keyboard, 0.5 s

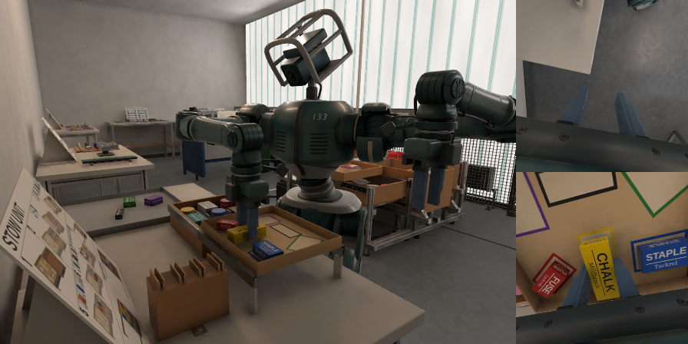R -25 281 674, 1 100 0, 54 0 -84, 33. L 323 186 588, 0 100 0, 85 0 53, 40. Base. Camera 1169, 0 21 98, 100 1 0

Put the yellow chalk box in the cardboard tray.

R> f6 z15
